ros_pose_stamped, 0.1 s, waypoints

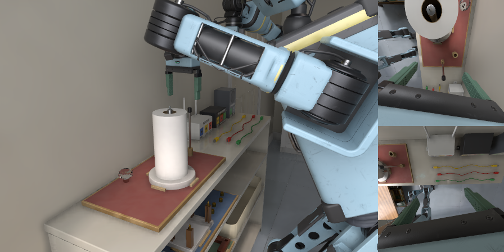R 324 -380 365, 0 0 -100, 0 -100 0, 110. L 444 -72 266, 0 -1 -100, 91 -40 0, 110. Base. Camera 168 808 446, 27 -91 -30, -96 -28 -1
right_pose: {position: {x: 0.3241, y: -0.3799, z: 0.3647}, orientation: {x: -1.000, y: -0.001, z: 0.000, w: 0.001}}
right_gripper: {position: 0.1100}
left_pose: {position: {x: 0.4436, y: -0.0720, z: 0.2660}, orientation: {x: 0.838, y: 0.545, z: -0.002, w: 0.002}}
left_gripper: {position: 0.1097}
base: {forward: 0.0000, left: 0.0000, turn_left: 0.000}

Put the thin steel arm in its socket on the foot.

right_pose: {position: {x: 0.3234, y: -0.3794, z: 0.3656}, orientation: {x: -1.000, y: 0.000, z: 0.000, w: 0.000}}
left_pose: {position: {x: 0.4410, y: -0.1141, z: 0.2577}, orientation: {x: 0.798, y: 0.603, z: -0.002, w: 0.002}}
left_gripper: {position: 0.1100}
base: {forward: -0.0003, left: -0.0003, turn_left: 0.000}
